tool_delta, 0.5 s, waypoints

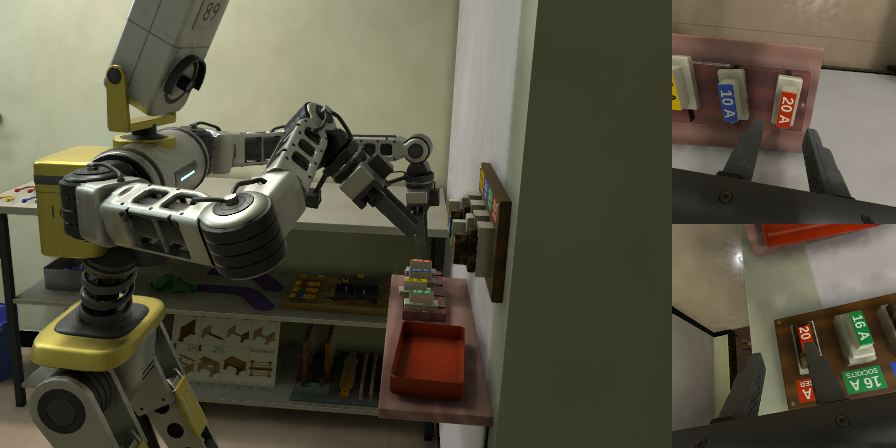R 119 284 1037, 74 67 -8, 11 0 99, 38. L 212 464 1581, 10 99 -1, 25 -1 97, 38. Camera 576, 1 27 96, 100 -2 0

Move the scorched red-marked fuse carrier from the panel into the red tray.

R481528545500486500500 L499505528501511493500
